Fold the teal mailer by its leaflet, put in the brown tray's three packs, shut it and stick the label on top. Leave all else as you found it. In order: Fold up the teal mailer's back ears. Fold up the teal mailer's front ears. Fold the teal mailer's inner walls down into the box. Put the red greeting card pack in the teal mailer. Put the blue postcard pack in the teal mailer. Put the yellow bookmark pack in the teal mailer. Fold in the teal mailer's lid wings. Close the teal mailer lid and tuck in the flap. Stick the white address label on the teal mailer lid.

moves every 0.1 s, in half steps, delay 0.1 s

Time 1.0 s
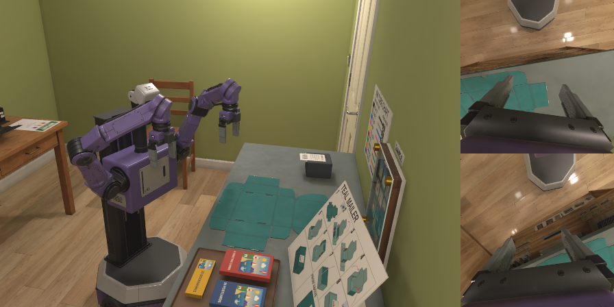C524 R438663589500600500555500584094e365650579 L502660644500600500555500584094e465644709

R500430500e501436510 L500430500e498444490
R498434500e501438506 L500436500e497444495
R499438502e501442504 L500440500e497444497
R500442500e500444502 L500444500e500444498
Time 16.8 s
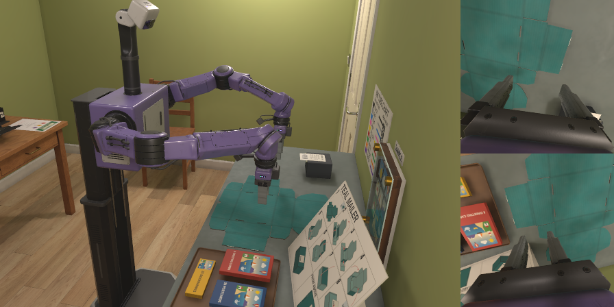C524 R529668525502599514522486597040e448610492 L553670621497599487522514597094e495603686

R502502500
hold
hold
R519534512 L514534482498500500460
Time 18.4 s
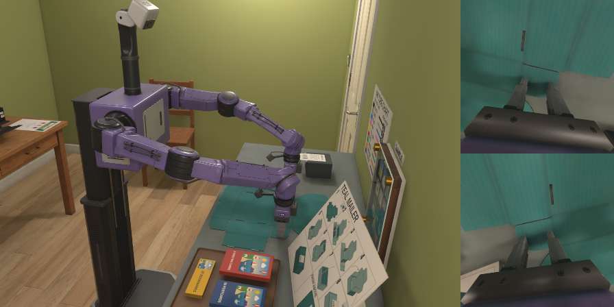C524 R547704534504599515522484596040e464630513 L564704605496599485522515596040e500626659

R478512526 L477514524
R468512537 L468514535
R463512542 L463514540499500502500
R472512536 L470514535
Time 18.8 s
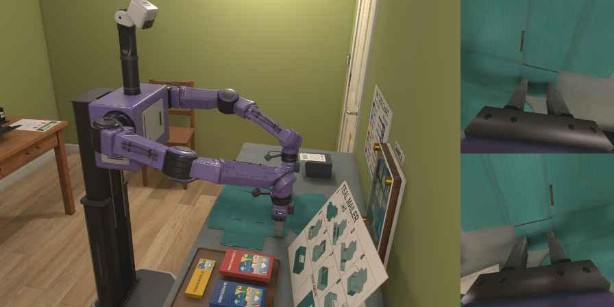C524 R544704536505599514522485596040e463628510 L561704607498599485523515596039e500624665

R486510524 L481512523
R495496514 L492498510
R498482500 L500484508
R497476472e489496480 L510478524
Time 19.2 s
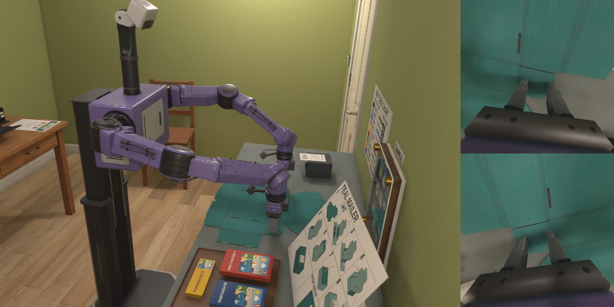C524 R541704540504599514522486596040e462627508 L558704611498599485523515596039e500621672

R495480441 L520482540
R495506441 L518508537
R497530462 L512530522
R500534485 L504534507
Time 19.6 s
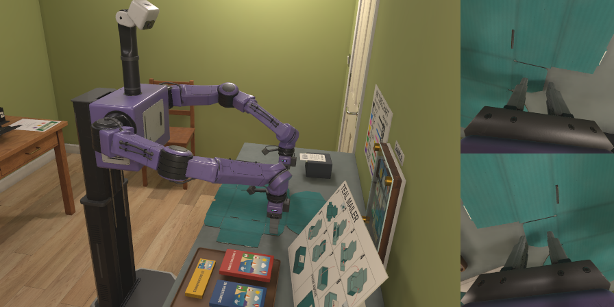C524 R541702534504599515522485596040e460626505 L560702616497599484522516596040e500620674

hold
hold
R500510500
hold
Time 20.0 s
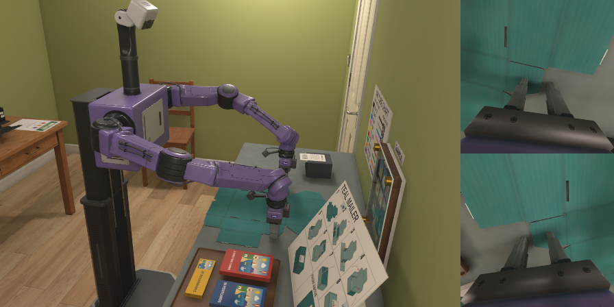C524 R541705532504599515522484596040e460628505 L560705617497599485522516596039e500622673

hold
R502508516495500503500 L494510485504500499500
R503508530491500504500 L488510470510500498500e502502477
R502506532 L488508468
R502504526496500501500
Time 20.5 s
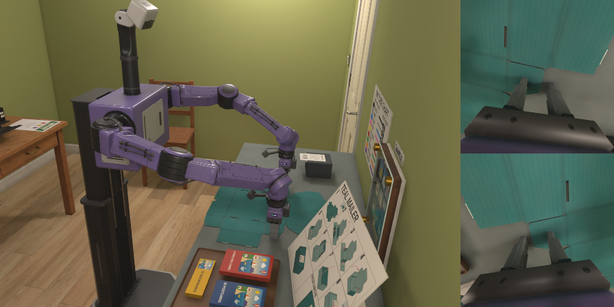C524 R541705533503599512522488597041e461627507 L560705616498599488522512597040e500621672

R501494514 L494496485
R502484510 L497486486
R503470514504500499500 L496472484
R503458520506500499500 L493460481494500501500
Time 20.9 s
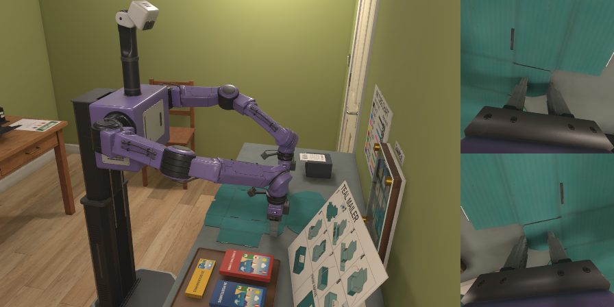C524 R541705535502600509523491597041e462627508 L559705614498600491523509597041e500621670

R503450528510500498500 L491450473490500502500
R505446536512500497500 L489446466488500503500
R509448545514500497500e500488502 L488448453486500503500e498482500
R510456549514500497500 L488456452486502503500e500488498
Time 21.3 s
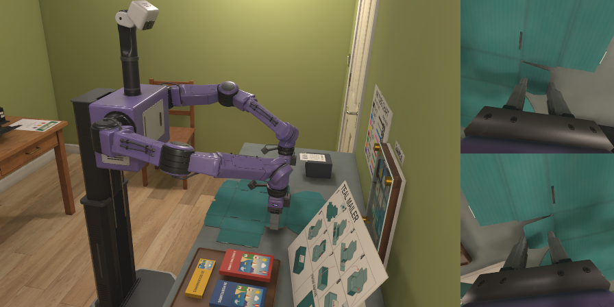C524 R541697537503599511523488597042e462623507 L559697612498599489522511597041e500617671

R505482530517500496500 L493480471481502505500e500502515
R500510502524500496500 L498508499477502506500e501522535
R495530479530500495500 L503530520471500507500e497536554
R493536473535498493500 L505538528465500509500
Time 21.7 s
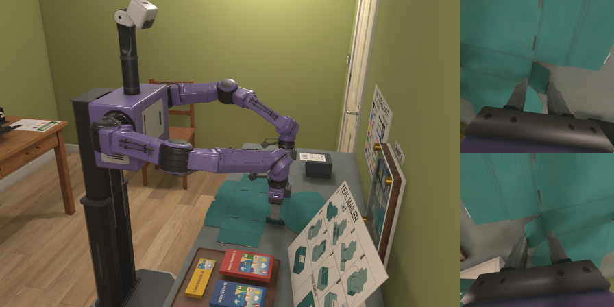C524 R542691541505598518522481596041e461622506 L558691608496598481523519596040e500616672

R492528469543498491500 L506530533458500513500
R492516467545500491500 L506516533455500511500
R493504473533500494500 L507504527467500508500
R495498481519502495500
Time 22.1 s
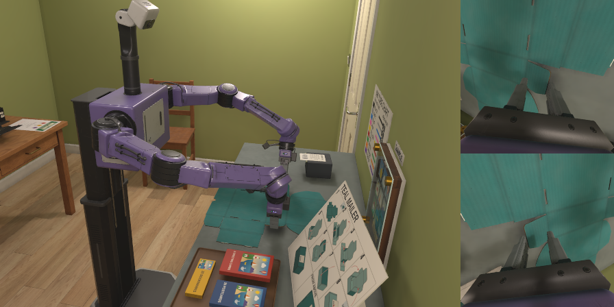C524 R541696535509591541520458588040e454629498 L559696614490591459521542588040e498624684

L502496508492500502500
hold
R500500498500500500500
hold
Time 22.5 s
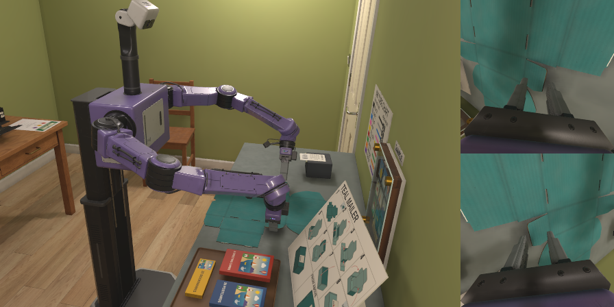C524 R540696533511588546520453586040e453630497 L560696615489588454520547586040e498625685

R499508496510500498500 L499508502490500502500
R498522492527500493500 L500522508471500507500
R500528498537500491500 L500528502463500509500
R504522517533500492500 L498522484467500506500
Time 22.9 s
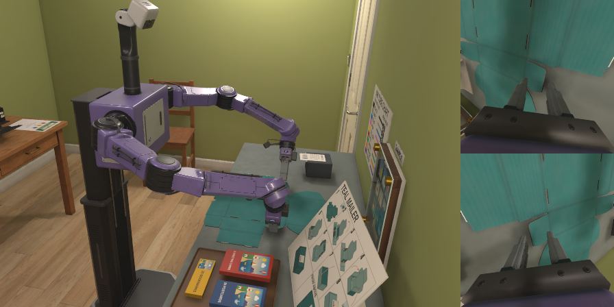C524 R540698533512584553519446582040e452634496 L559698616487584447519554582040e497629687

R509500537521500495500e500526506 L493500465478500503500
R509476545 L489476455
R510456547502500500490 L488456453498500500490
R511448551496500501500 L487446450506498499500
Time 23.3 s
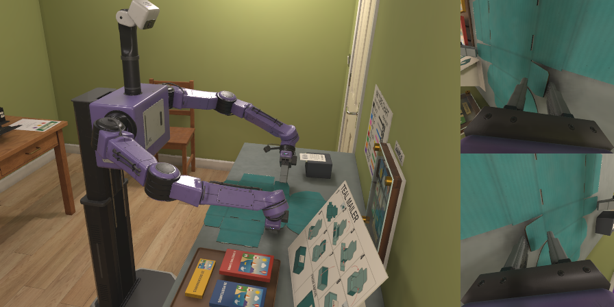C524 R541698537514577562517436575040e452637497 L559698612485577437518564575040e497632686

R510464549493498506500 L488464452509502502500
R511498543493492514500 L489500457513508509500
R508530525493486522494 L496532474517514516494
R504550501488484528500 L503550497523518519500
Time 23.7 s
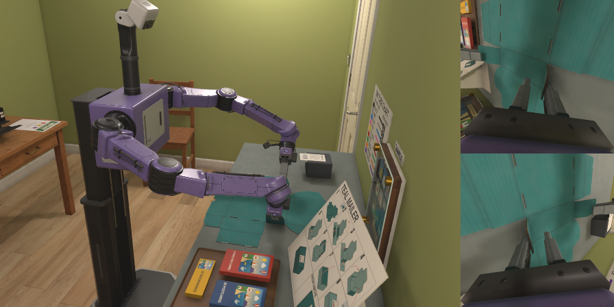C524 R543692544512579560518439577030e455633500 L557692604484579441518561577030e498628682

R501546487486486524485 L507546511522514515486
R497530488 L503530512517510510500
hold
R497504497
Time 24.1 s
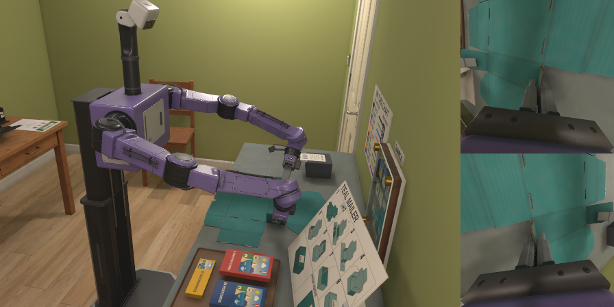C524 R544699544496583556520446582009e463635512 L558699604472583452519554582010e500632666

R496498499504496491500 L497500503492502492500
R491496498511494470500 L493496506476504477500e494494600
R485492498519490452500e425516399 L488490511462508464500e486498640
R477488498524484438500e410528395 L481486515451518455500
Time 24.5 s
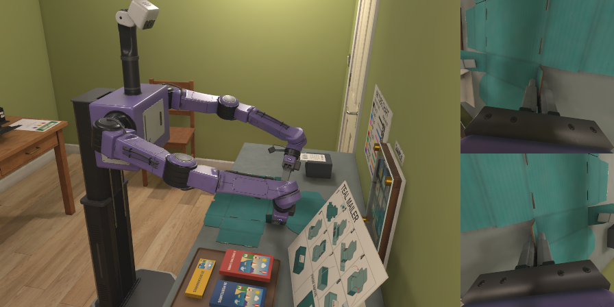C524 R543700544499582557516444582009e462635510 L557700605474582450522556580010e500632669

R472484497527474429500e410540413 L477484516444528448500
R470488495526460430500e426544442 L475490517446540448497
R471496493518446433500e449542472 L475496517452552450507
R474504494508436440500e476536496 L475504517466564449500
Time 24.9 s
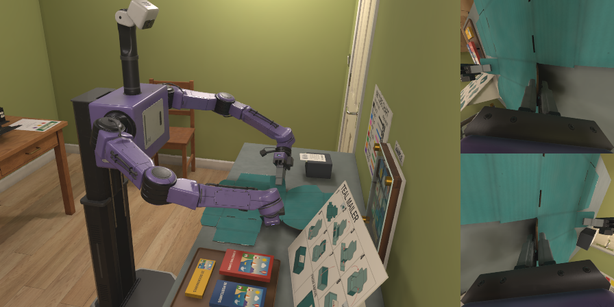C524 R539698544518570569484433573012e448640495 L554698607487570430547567558011e495635690

R476508494496430443500 L478510518479572448505
R478512493486428446500 L482514519490574445500
R480514493478430446500 L485516516497572441500
R485518491471434443495 L489520515504568435500
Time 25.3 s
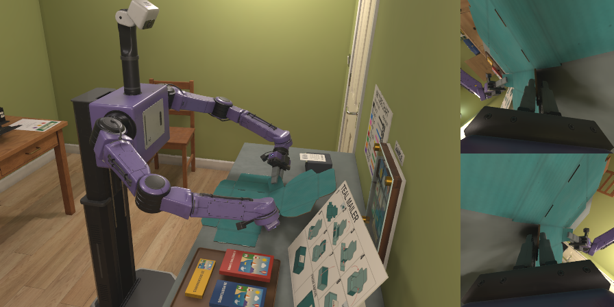C524 R535698543515563576440445558014e445645494 L550698609480562424579556525013e493641693

R492516494466438440500 L496518509503562431508
R495512495467446436500e480504485 L498516507502554425490e488502526
R495510497468452430500e463510476 L498514507497546422497
R498506499473460424500e447516468 L499512504490538420500
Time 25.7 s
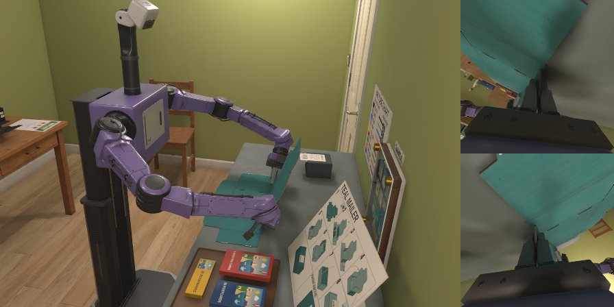C524 R533701542511571570410478537009e445645494 L549700611478570432597523492008e493640693

R500502502478464423500 L499512504486534421503
R500502502486476444504 L500510502489524441500
R500502502494486467500
R500498502499496486497 L500498500497504486497
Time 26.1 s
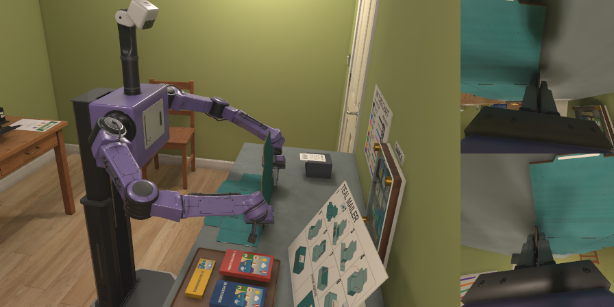C524 R532701541526572564404520517012e437648489 L549702612495572430594480473011e488643701

hold
R502500500500500500500
hold
R500500500
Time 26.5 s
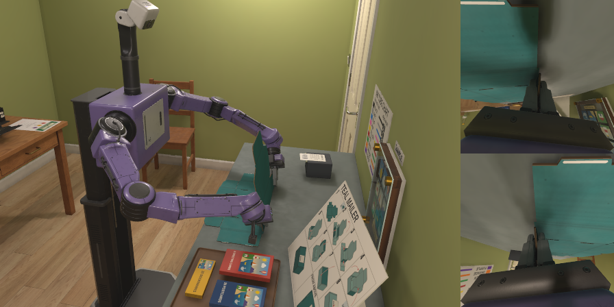C524 R532701542529571564405526515009e435648488 L548701612498571429592475471008e487643703

R500500500 L500500500
R498500500494494485500 L500500500498506484500
R498498500484484461500 L498500499497516457504
R496498501474474438500 L496498499497526433500
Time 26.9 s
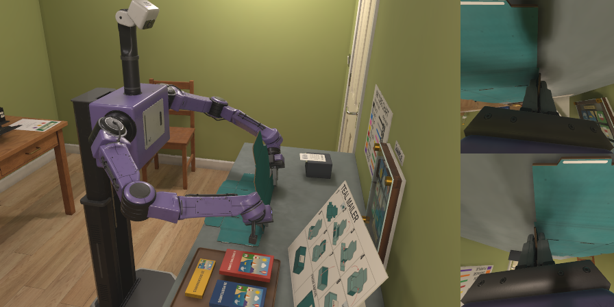C524 R532701542530571564405527514009e435648488 L549701612498571429592473471008e487643703

R495494503465468428500e450510480 L496496499500532419500
R495494503459468428500 L495494497504532417497
R497494505453468429500 L495494497510532417500e473506532
R498494507450468432500 L495494495514532418500
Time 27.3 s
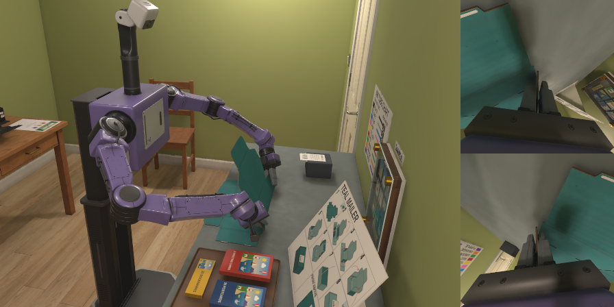C524 R532701542547568557423563489010e426649485 L548701611518567428564437456010e482644710

R496494509446470435500 L493494496519530419500
R496492507456476449500 L493494496517524436500
R495496505472486470500 L493496496511514460500
R499498504
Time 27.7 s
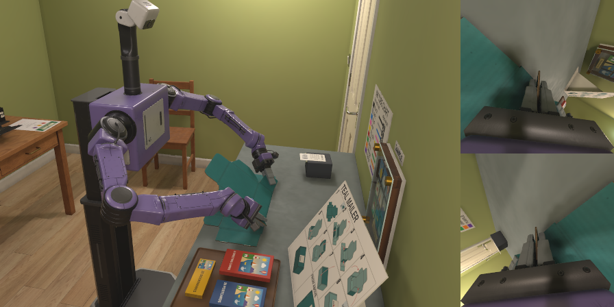C524 R531700543560564547448577462010e423648483 L547700611533564431529423443010e479643713

R500502502497498495500e497508503
hold
hold
hold
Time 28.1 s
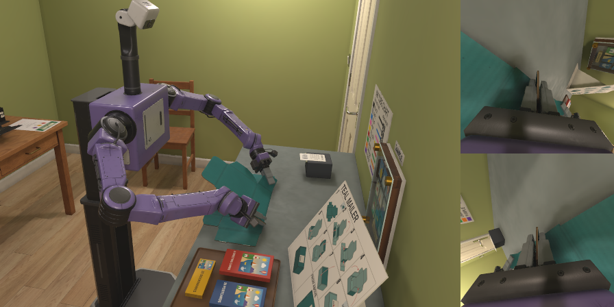C524 R531699543562563546454577456011e422649483 L547699611536563431522422441010e479643714

R500502502
R500502502505502503500 L500504500499498504500
R499506502522512523500 L503506503491490529500e503506495
R499506502540522544500 L504508509484482558500
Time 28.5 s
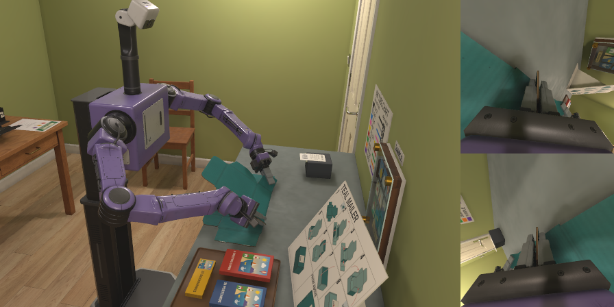C524 R531700543562563546453577458011e422649483 L547700611535563431523423441010e479643714

R499508502553530561500 L506508509481474579500
R502506500556534568500 L506506509481468587500
R501504498552536574500e537500515 L505504505488466590500e527500466
R503502497546536577500 L505502505494464592500
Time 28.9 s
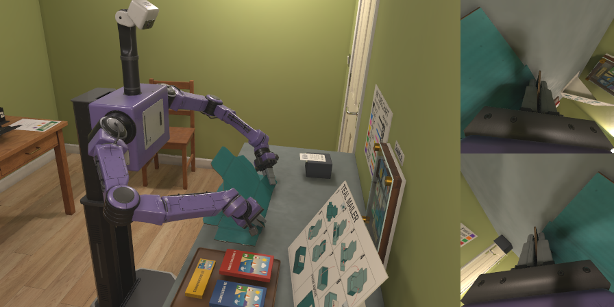C524 R531701543551567554428567484009e426649484 L547701612520567428557432453009e481643711

R503500495541536582500 L505502503503466592500
R503500497536536584500 L506502500508464591500
R502500500525532568500 L504500501508468572500
L500500500507478544500
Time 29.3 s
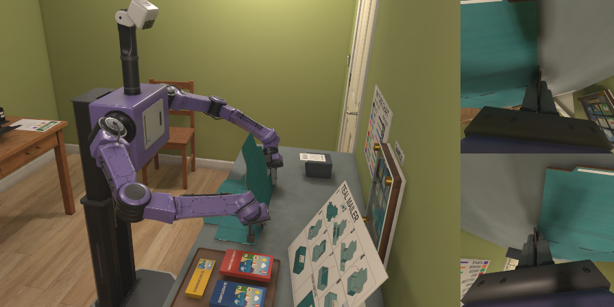C524 R531701543531571563405529515009e434648487 L548701612499571429590471469009e487642704

R500498500504510517500
hold
hold
R500500500
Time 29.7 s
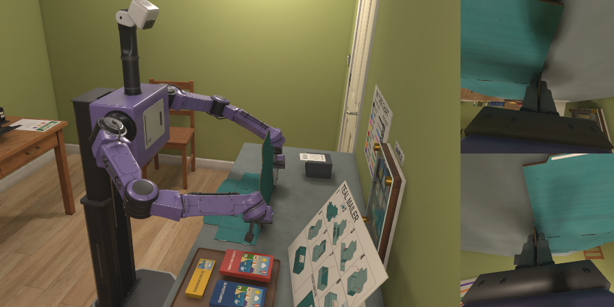C524 R531701543524572565404510525009e437646489 L548701613492572431597490478008e489641701

R500500500500504502500 L500500500500496502500
R493498504505540519500 L494498500505462519500
R485498508510580539500 L485498498508420539500
R481498513509604537500e458464463 L479496497510398539500e481452548
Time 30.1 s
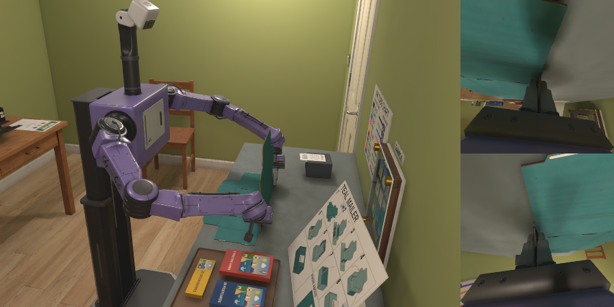C524 R531701543525572564405508529009e437646488 L548701612493572431598492482008e489640702

R477498516506604523500e458464465 L472496495508396523500e482440544
R480496519500592508500e467472475 L473496492506408509500e493430529
R485496520497580503500e483484488 L477496489504420501500e505436511
R490496519496572501500e496502499 L481496488502430500500
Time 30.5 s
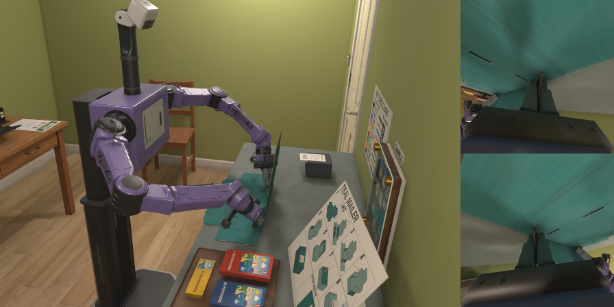C524 R528701545545577546435493576009e430640483 L544701612519577439592507537009e486631709

R493498520496572501500e509520510 L482498486504430499500
R495498522494578500500e526530522 L485498483506422499500
R500496523492586500500e546538536 L489496480507414496500
R502496524489594499500e568544555 L492494475509406494500
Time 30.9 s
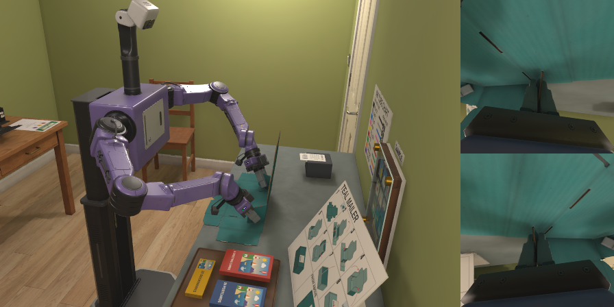C524 R526701548558579522471494595009e431641483 L541701610540579453570506571008e488627707

R506496525489598499500e585548575 L493494473511402493500
R509496527489600499500e594550596 L495496472511400493500
R508496523490586501500 L496496474509414496500
R506496515492558500500 L496496484507442496500
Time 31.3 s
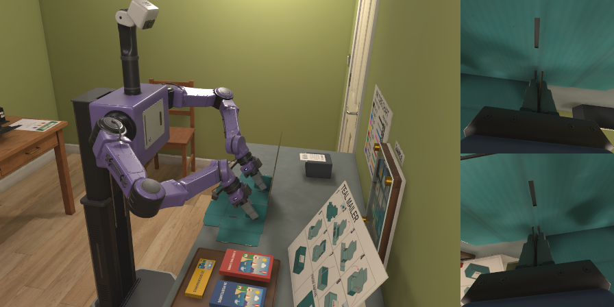C524 R526701553560579487523499597009e443648494 L539701606559579484525501597008e495631694

R501498504497516503500 L499496496502484501500
R498498490506470509500 L502496510499530511500
R495496479514434515500e444468432 L507496519494566518500
R498494474521414517500e428460421 L512496524490584525500
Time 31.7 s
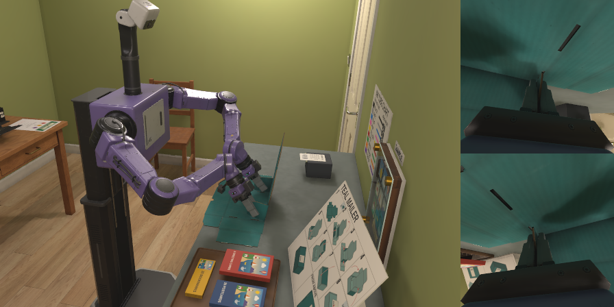C524 R527701554555580474540502592009e448650500 L539700605560580497507499600008e497632686

R503494472523408519500e433460432 L514494523486590528500
R508492473528410520500e448466449 L520492522485590531500e466488568
R508492475527422518522 L521490517484578527521
R508490483521448511500 L517492512488552517500
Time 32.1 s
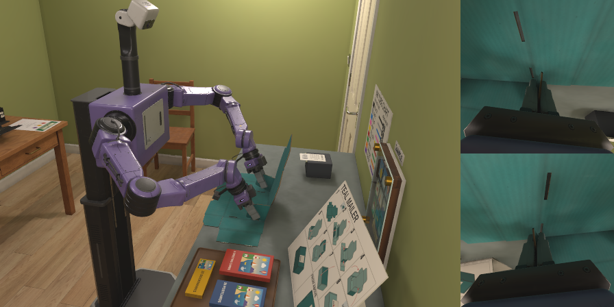C524 R526700550549587510493492599009e438644488 L541700608538587468552508585008e492628701

hold
R503494497504490501500 L502496501497510503500
R492482494 L496482507
R475446482 L486446526
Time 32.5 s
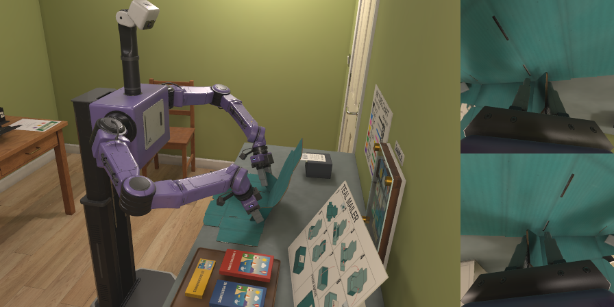C524 R528699548540587528472483594031e436642486 L543699610523587457569517571029e490628704

R449418472498498500510 L471416549502502500511
R423410464490492502500e441454461 L449410567508508500500
R399424466483484506500e433458463 L427424578518516498500e448468571
R383446468475474508500 L410448585526526498500
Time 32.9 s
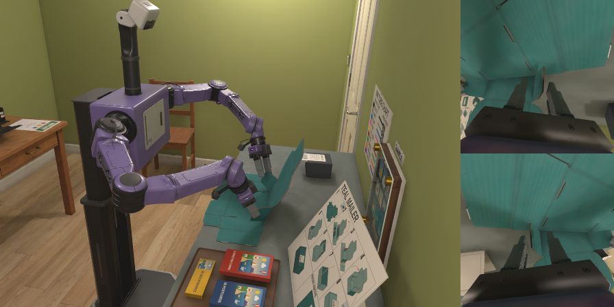C524 R521689544540588527471484594041e430637482 L539689616523588457570516570040e486623711

R382470472471460509500 L409470581530540495500
R398492480470436505500 L420492566529564491500
R418510488471412501500 L432508548526588487500
R437522495473392499500e474502494 L446522532521608486500e480510518
